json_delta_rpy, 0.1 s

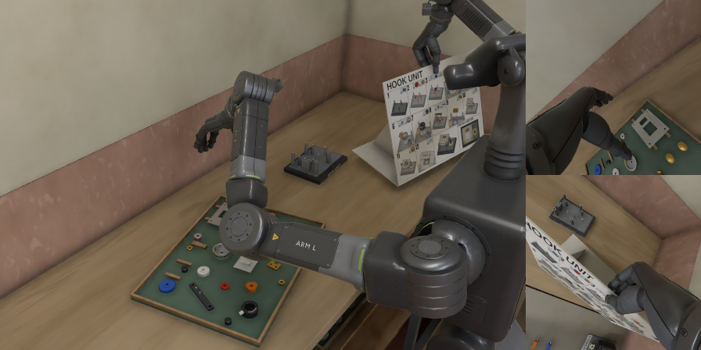R 357 -579 305, -49 6 -87, 87 -11 -49, 0, tips 17 40 124, 23 53 125, 3 51 125, -13 49 121, -28 49 109. L 602 49 232, 0 0 -100, -100 0 0, 96, tips 15 12 123, 21 -106 124, 4 -106 125, -13 -107 122, -28 -104 102. Base. Camera -121 793 845, 53 -65 -55, -78 -63 -1

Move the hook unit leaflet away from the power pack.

{"right": {"position": {"x": -0.1, "y": -7.4, "z": -0.2}, "rotation": {"roll": -0.1, "pitch": -0.1, "yaw": -2.0}}}
